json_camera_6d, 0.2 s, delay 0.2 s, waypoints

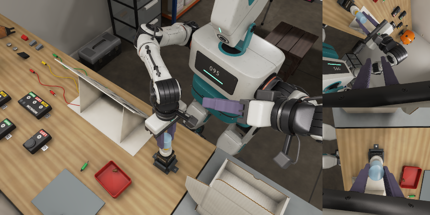R 15 112 832, 0 59 80, -72 56 -41, 37. L 128 -11 606, -61 -15 78, -79 0 -62, 28. Base. Camera 919, 0 -60 -80
{"right": {"position": [0.015, 0.112, 0.832], "rotation": [0.695, 0.578, -0.428, -0.719, 0.559, -0.413], "gripper": 0.037}, "left": {"position": [0.128, -0.011, 0.606], "rotation": [-0.097, 0.988, 0.117, -0.785, -0.004, -0.619], "gripper": 0.028}, "base": [0.000, 0.000, 0.000]}

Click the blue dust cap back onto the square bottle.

{"right": {"position": [0.015, 0.119, 0.840], "rotation": [0.696, 0.574, -0.431, -0.718, 0.558, -0.417], "gripper": 0.001}, "left": {"position": [0.128, -0.012, 0.606], "rotation": [-0.097, 0.989, 0.112, -0.788, -0.008, -0.616], "gripper": 0.028}, "base": [0.000, 0.000, 0.000]}
